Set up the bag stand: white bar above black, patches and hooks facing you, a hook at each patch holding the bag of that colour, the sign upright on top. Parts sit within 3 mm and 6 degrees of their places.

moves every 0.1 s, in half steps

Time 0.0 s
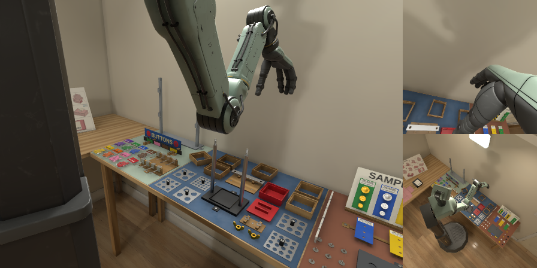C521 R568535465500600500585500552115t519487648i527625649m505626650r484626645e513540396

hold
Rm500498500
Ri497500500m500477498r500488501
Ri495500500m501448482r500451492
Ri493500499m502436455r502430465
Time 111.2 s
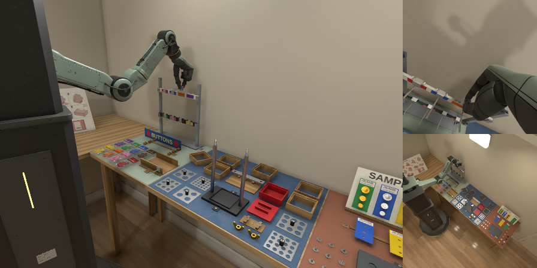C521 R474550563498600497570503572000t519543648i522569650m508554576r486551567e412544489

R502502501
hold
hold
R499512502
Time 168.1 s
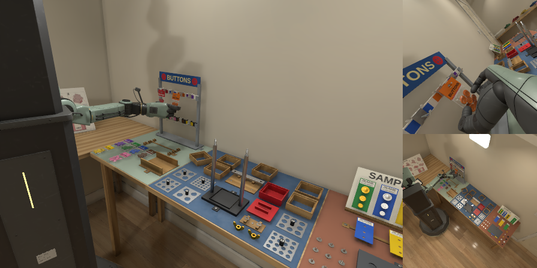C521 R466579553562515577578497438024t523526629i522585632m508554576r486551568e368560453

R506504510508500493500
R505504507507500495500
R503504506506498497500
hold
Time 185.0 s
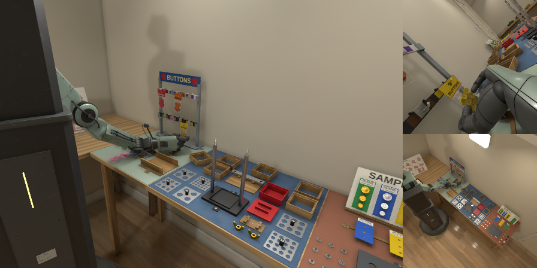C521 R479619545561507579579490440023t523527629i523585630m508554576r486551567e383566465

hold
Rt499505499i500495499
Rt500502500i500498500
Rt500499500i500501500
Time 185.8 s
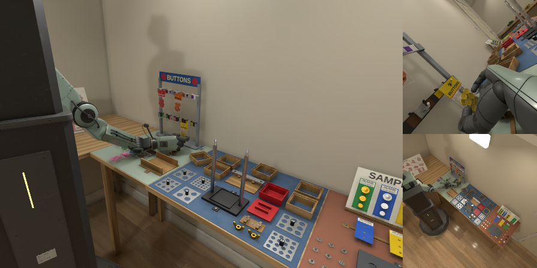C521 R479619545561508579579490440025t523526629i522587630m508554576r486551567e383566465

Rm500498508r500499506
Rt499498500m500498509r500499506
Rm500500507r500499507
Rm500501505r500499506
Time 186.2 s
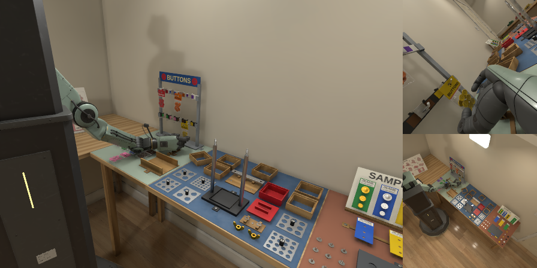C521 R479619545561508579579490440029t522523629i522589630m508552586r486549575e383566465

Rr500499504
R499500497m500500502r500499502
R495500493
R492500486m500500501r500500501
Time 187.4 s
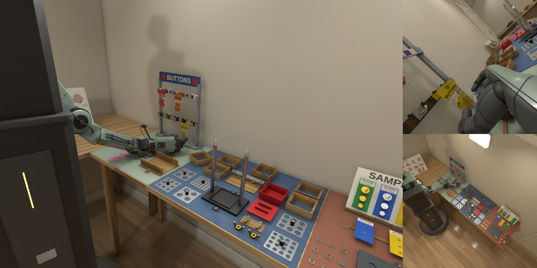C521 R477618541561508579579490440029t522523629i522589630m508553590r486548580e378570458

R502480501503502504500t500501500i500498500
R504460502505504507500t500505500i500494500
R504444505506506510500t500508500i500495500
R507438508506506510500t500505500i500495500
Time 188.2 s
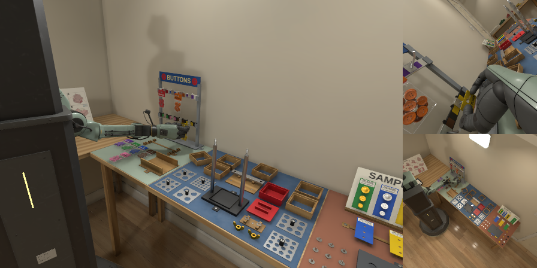C521 R481604546564509577577500436017t522531629i523580630m508553590r486548580e375572456

R508498511t501500500i500499500
R508498511t500501499i500496499m500500498r500500498
Rt500501500i500499500m501500500r501500500
Rt500502499i500499499
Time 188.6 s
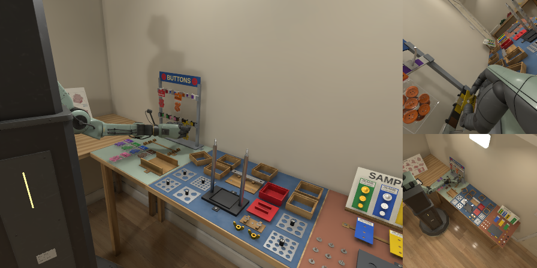C521 R482603548564509577577500436014t522532628i523577630m508553588r487548579e377571458

Rt500504499i500498499m500500498r500500498
Rm499499496r500500496
Rt500499501i500502501m499500501r499500501
Rt500498501
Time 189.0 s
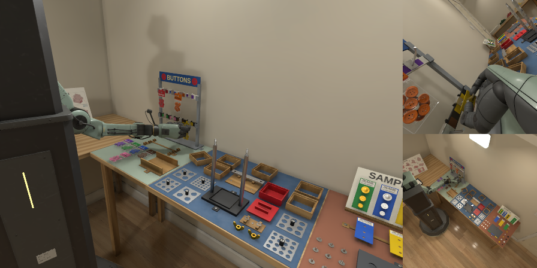C521 R482603548564509577577500436010t522535628i524576629m508552587r487548577e377571458

Rr500500503
R499500497t500498500i499502500
R488500484t500495500i499505500
R476500469t500492501i499508500
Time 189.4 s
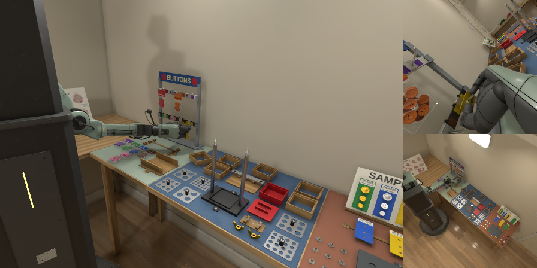C521 R482603547564509577577500436014t522533628i523580630m508553589r487548580e376572456

R466498458t499490502i498510501
R458498456t499491504i499508504
R442502457499500502500i499505504
R426504455496500503500
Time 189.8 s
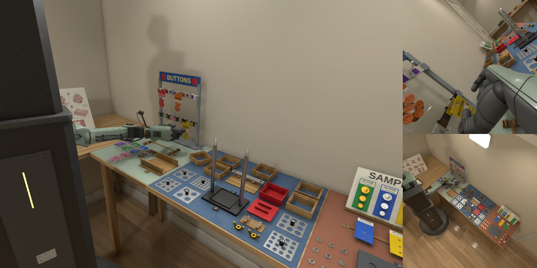C521 R471604537564510577577500436032t521521632i521592634m508553590r487548580e366578444

R419502456489500508500
R418502458481500515500
R416504458476498519500
R413508459472498521500
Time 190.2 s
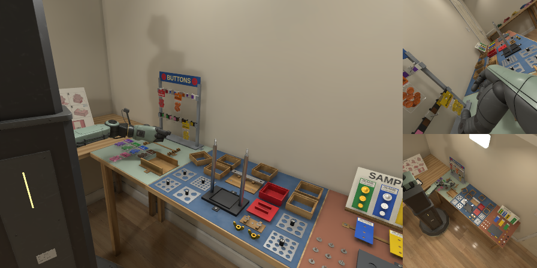C521 R455605528562524575577500436033t521520633i521592635m508553590r487548580e354581428

R413510459469498524500
R415512460468498526500
R415514460465498526500
R414518462464498528500
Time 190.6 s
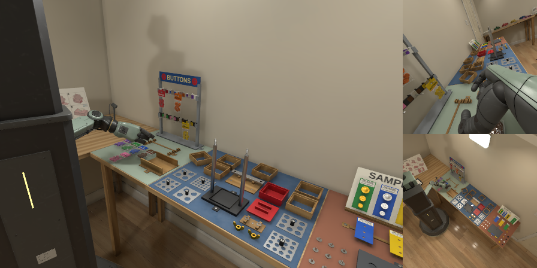C521 R433609517553555564578499437033t521520633i521592635m508553590r487548580e349581416

R415522463463498530500
R417524464463498530500
R418528467463498530500
R418532467463498530500
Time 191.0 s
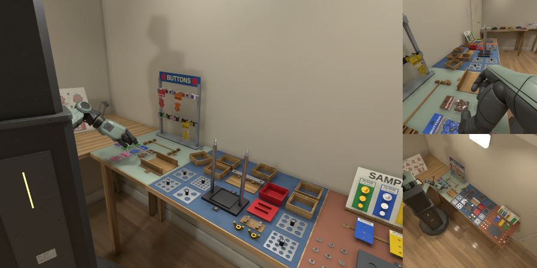C521 R413615508537581546579499438033t521520633i521592635m508553590r487548580e350581414

R421536469467498527500
R427538471469498524500
R441534475479500518500
R459528482491500509500
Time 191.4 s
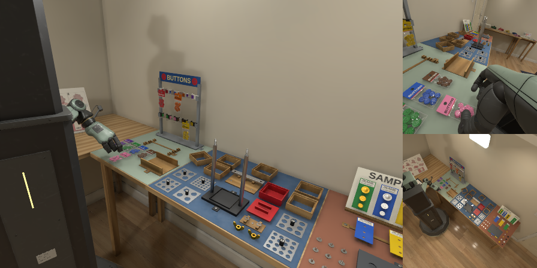C521 R396623500522593528579500439033t521520633i521592635m508553590r487548580e350581414

R478516490
hold
hold
hold
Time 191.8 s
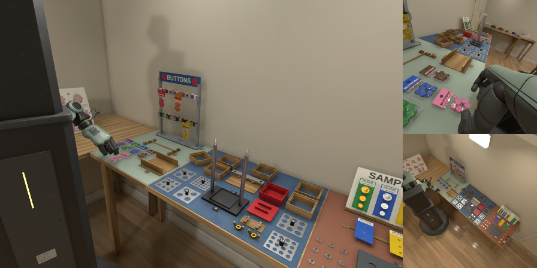C521 R394625499521594527579500439033t521520633i521592635m508553590r487548580e351581413

hold
R503506504495500504500
R508512507489498508500
R512520511485498510500
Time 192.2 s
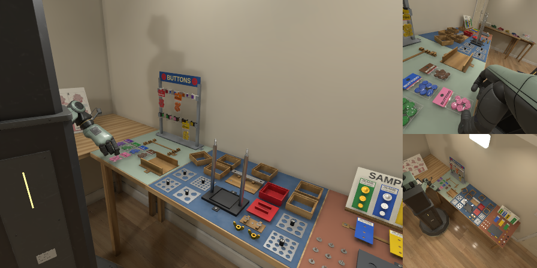C521 R394627500518596523580500440033t521520633i521592635m508553590r487548580e351581416

R513524514481498515500
R511524513481500515500
R508520511482500513500
R507520508482500513500
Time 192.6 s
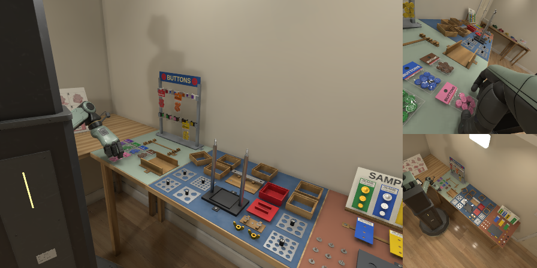C521 R396632502509599511580500440033t521520633i521592635m508553590r487548580e352581426

R504518505484500512500
R503516504489500508500
R501512503493500505500
R500506500
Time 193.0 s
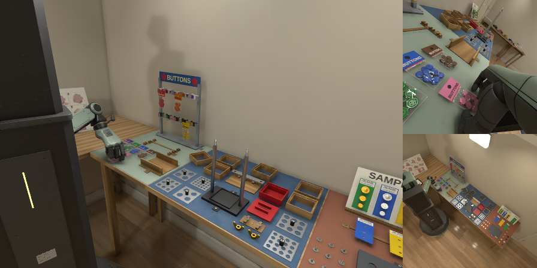C521 R397636502500600500580500440033t521520633i521592635m508553590r487548580e353581433

hold
hold
hold
R500504500t500502496i500499497
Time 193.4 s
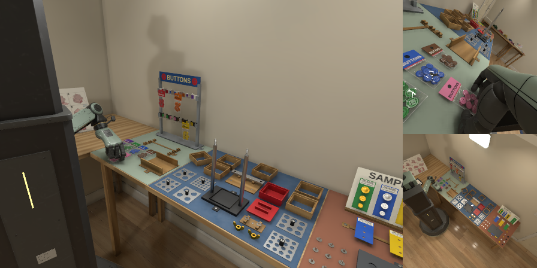C521 R397636502500600500580500440033t521520633i521592634m508553590r487548580e353581433

R500508500t501506496i501495496
R500508500t501509497i501492497
R500506500i501494499
Rt500499501i500500501m500500499r500500499
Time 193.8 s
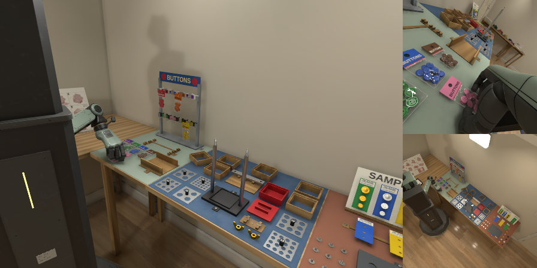C521 R397637502500600500580500440025t522526629i522588631m508553590r487548580e353581433

Rt500500501i500499500m500500496r500500497
Rr500500496
Rt501505498i501495498m500500496r500500496
Rm501500496r500500496
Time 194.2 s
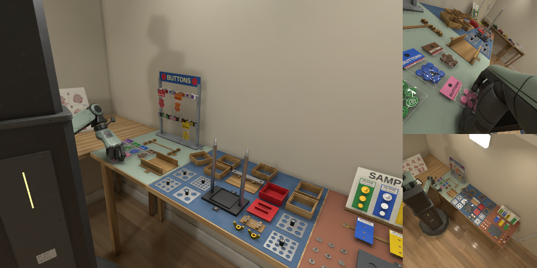C521 R397638502500600500580500440025t522526629i522587630m508553585r487548575e353581433

R500500500r500501497
R500484500506500497500m500500497
R500468500512500491500t500503499r500501499
R504466505515500490500t500503499i500497500r500501499
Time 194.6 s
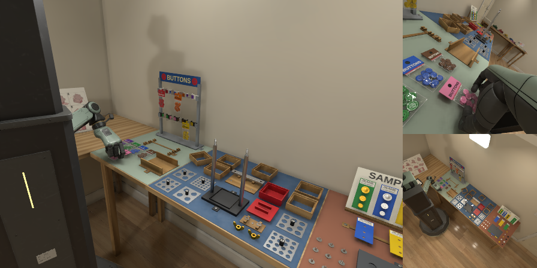C521 R397633503505600506580500440023t522527629i523585630m508553581r487550573e353581430

R511470513515500490500
R527466530520500484500t500504499i501496499m500501498r500501497
R543460546528500479500t500505499i501495499m500501497
R552456556531500476500
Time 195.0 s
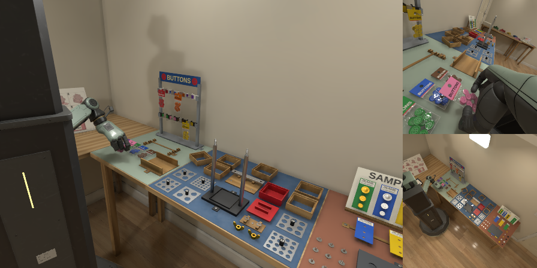C521 R405625511517596523580500440023t522527629i523585631m508554579r487551570e352581429

R557456558534500475500m500500497r500501498
R560460562535502474500
R560464565536502472500
R562470566536500472500
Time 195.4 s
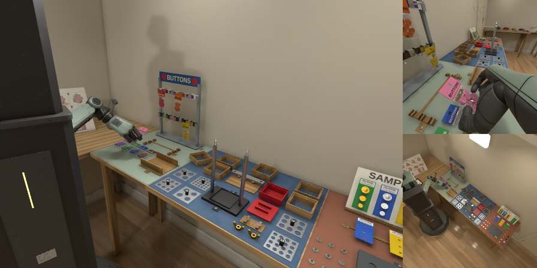C521 R419616526535581546580500440023t522527629i523585631m508554576r487552568e353581432

R564476567539500471500
R566480568539500471500
R567486566539500471500
R565490565538502473500
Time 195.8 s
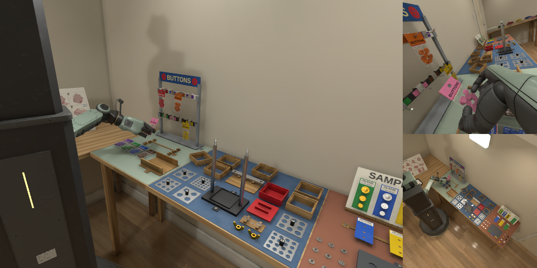C521 R435610542550556566580500439023t522527629i523586631m508554576r487552568e356580437

R560494562535502474500
R547494548525500479500
R530496532516500488500
R515498515510500494500
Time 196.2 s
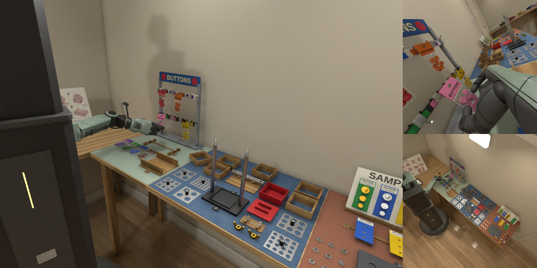C521 R443608552557538573579500439023t522527629i523586631m508554576r487552568e359578447

R504500505
R500500500500500500500
hold
R500502500
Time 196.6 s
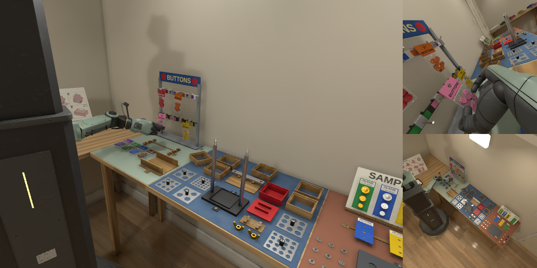C521 R444608552557536574579500439023t522527629i523586631m508554576r487552568e360578447

R501512498e500510500
R501526498e500528500
R500538500e500540500
R499540502e500542500
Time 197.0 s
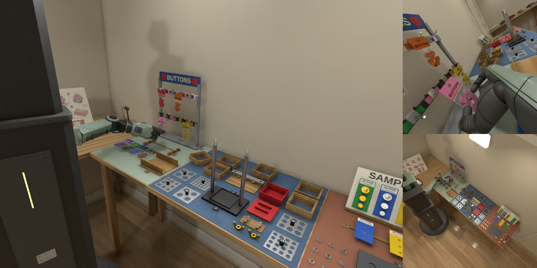C521 R444615552557536574579500439023t522527629i523586631m508554576r487552568e360583447

R500532500e500536500
R500516500e500520500
hold
hold
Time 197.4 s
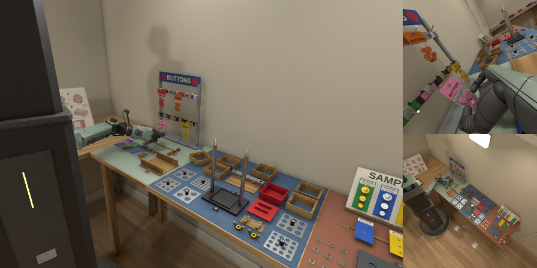C521 R444618552557536574579500439023t522527629i523586631m508554576r487552568e360588447

hold
hold
R507488508498500499500
R513478518
R518484526502502496500
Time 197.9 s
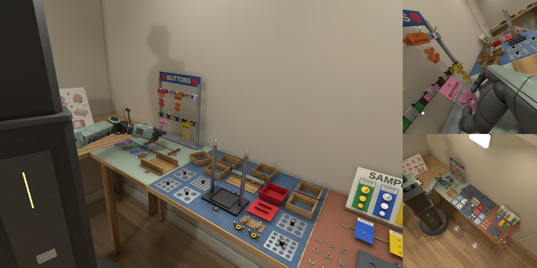C521 R445616554557536574579499439023t522527629i523586631m508554576r487552568e361587449

R520496527506502494500
R515502522506500494500
R512506516507500495500
R509508509507500495500
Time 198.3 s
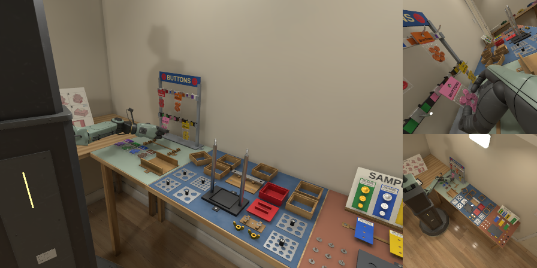C521 R449616559559530575579499438023t522527629i523586631m508554576r487552568e363585455

R506506510508500493500
R508506511508500493500
R508506511507500495500
R507506508507500495500
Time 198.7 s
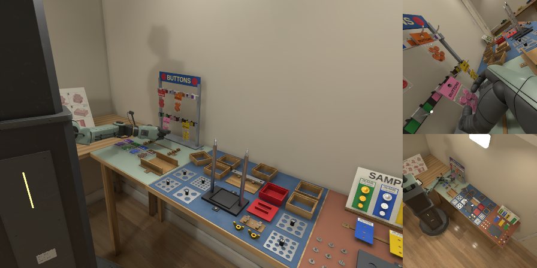C521 R451617562560523576579498438023t522527629i523586631m508554576r487552568e365583459

R506506506507500495500
R508504507507500495500
R507502508507500495500
R507504508507500495500
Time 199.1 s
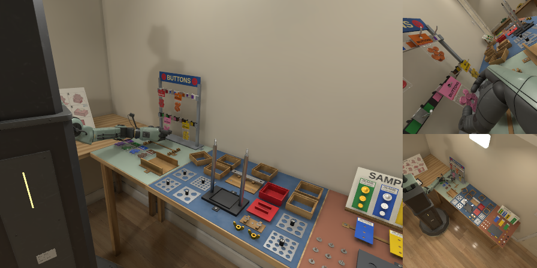C521 R453617564561516578579499438023t522527629i523586631m508554576r487552568e366581463

R507504508508500493500
R505504507508500493500
R503504506505500496500
R502502505504500497500
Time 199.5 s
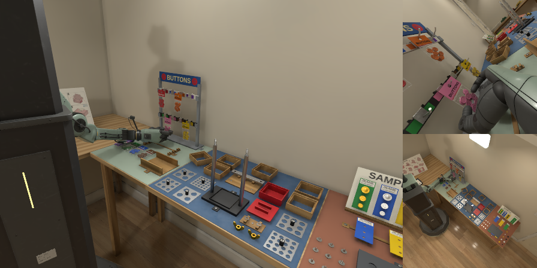C521 R454618565562509578579498438023t522527629i523586631m508554576r487552568e368578468

hold
hold
hold
Rt500504499i500496498r500500499
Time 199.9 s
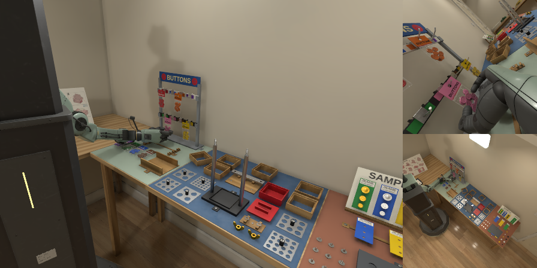C521 R454618566562507578579499438023t522527629i523586631m508554576r487552568e369578469

Rt500501500i500499500
Rt500499500i500501500r500500501
Rr500500501
Rt500499500i500501500
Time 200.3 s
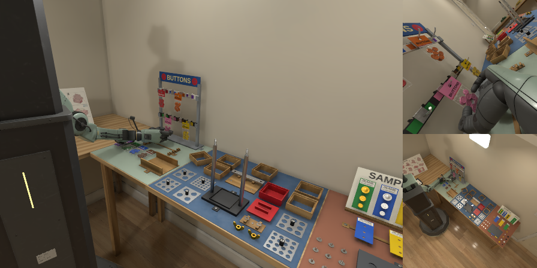C521 R454618566562508578579499438024t522527629i522586631m508554576r487552569e369578469

Rt500498500i500502500
Rt500496500i500503500m500499505r500498504
Rt500497500m500498508r500497507
Rm500498509r500497508
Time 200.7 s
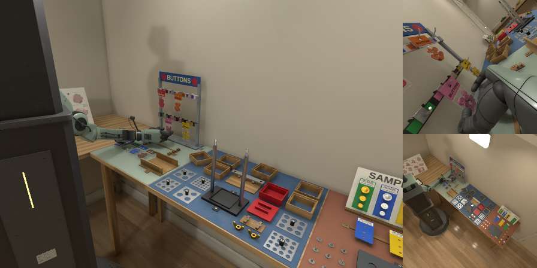C521 R454618566562508578579499438028t522523629i522589631m508552583r487549574e369578469

Rm500500507r500499506
Rm500501505r500500504
hold
R499500497
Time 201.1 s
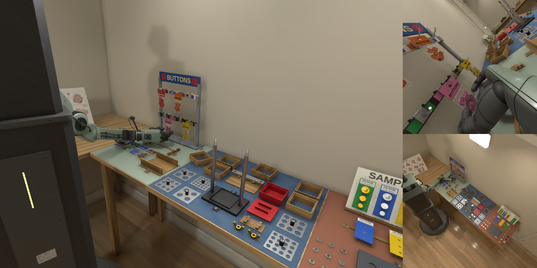C521 R454618566562508578579499438029t522523629i522589631m508552589r487549579e369578469

R495500493m500500501r500500501
R492498486
R488498484
R490500485
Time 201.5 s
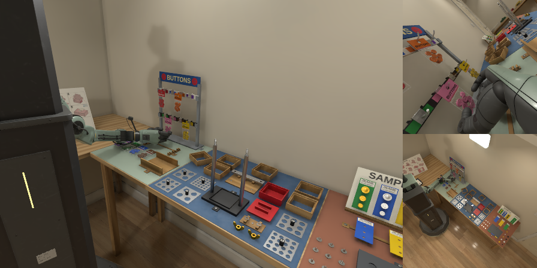C521 R452618563562508578579499438029t522523629i522589631m508552590r487548580e367580465

R495500493
hold
hold
R500498500
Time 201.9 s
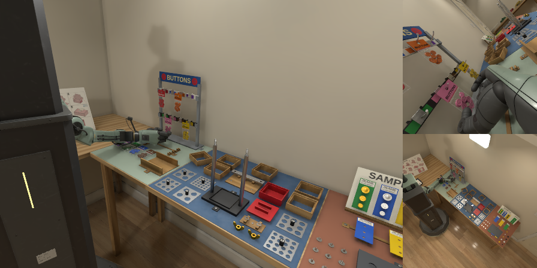C521 R452618562562508578579499438029t522523629i522589631m508552590r487548580e366581464

hold
hold
hold
R500480500t500501500i500499500
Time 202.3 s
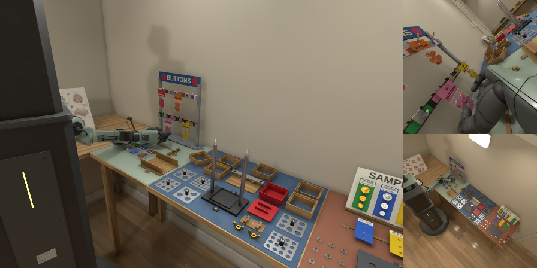C521 R452618562562508578579499438029t522523629i522589631m508552590r487548580e366581464

R500460500499502502500t500505500i500495500
R502446501501504503500t500508500i501492500
R504440505501504503500t500505500i500494500
R510454515i501494500
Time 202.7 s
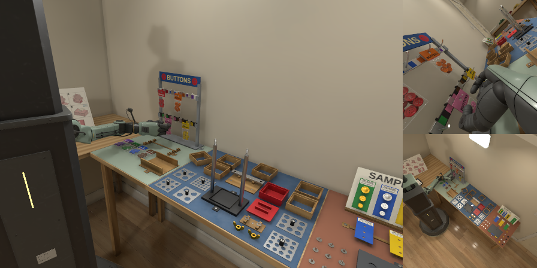C521 R452606563563509577577500437018t522530629i523582631m508552590r487548580e365583460

R516474520t500501500
R515488519t500501500
R510496515t500503500
R508500511t500500499i500499499
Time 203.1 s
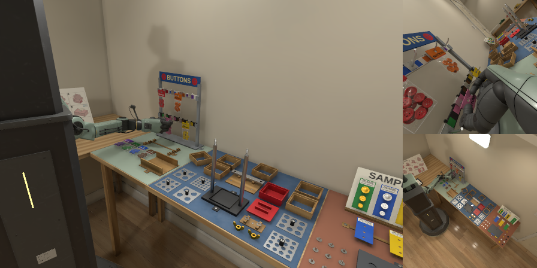C521 R455603567563509577577500436015t522532629i524579631m508552590r487548580e367580464

R507500508t500502498i500496498m500500498r500500498
R504500505t500502500i499500500m500501500r499500500
Rt500501500i500499500
Rt500503499i500498499m500500498r500500498
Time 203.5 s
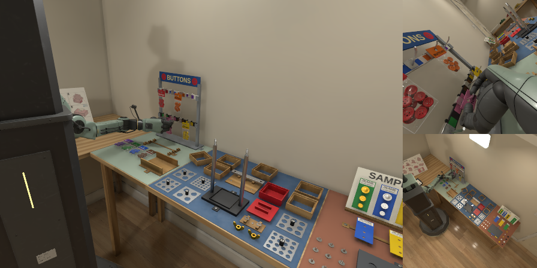C521 R456604568563509577577500436013t522533628i523577630m508553589r486548579e368580466

Rt500503499m500500496r501500496
R500500500t500500501i500502501m500500501r501500501
hold
hold
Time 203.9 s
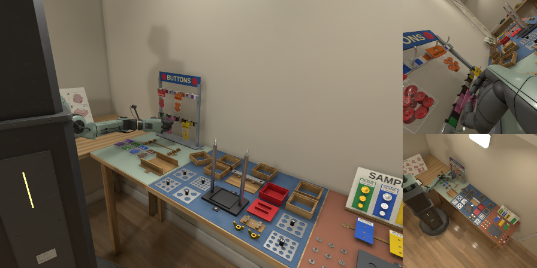C521 R456604568563509577577500436012t523535628i524578630m508553589r487548579e368580466

Rm500500501
R497500496t500498500i500502500
R485500482t500494501i499505500
R474500468t500491500i499508499
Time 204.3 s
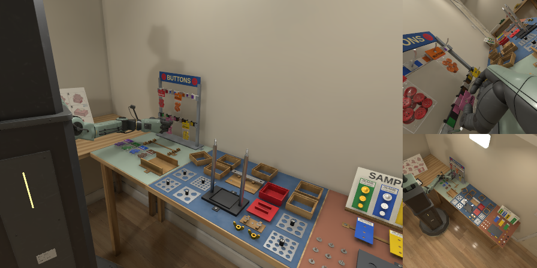C521 R455604566563509577577500436016t522532629i523581631m508553590r487549580e366581464

R469498460497500501500t499490502i498510501
R465498460493500505500t498492504i498509504
R454500463483500514500
R438500468472500521500
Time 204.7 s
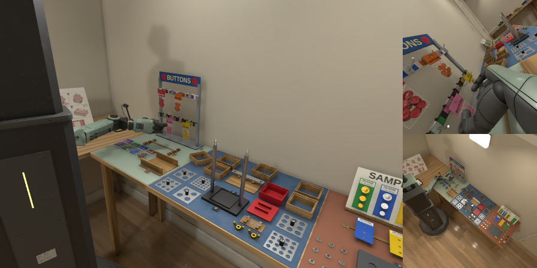C521 R445604557562522575577500436033t521521633i521592634m508553590r487549580e361586452

R421504469466498525500
R410510469464498528500
R403516472463498530500
R403520477461498529500
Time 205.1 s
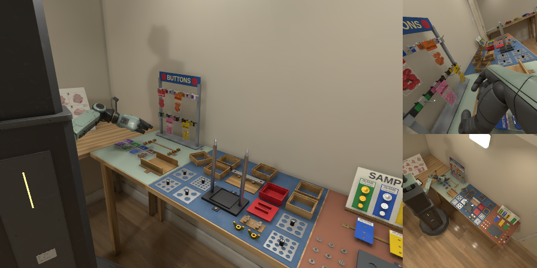C521 R424608549553554566578499438033t520520633i521593634m508553590r487549580e355589445

R406524481461498529500
R406528485464498528500
R406534489464498528500
R408538493461498529500
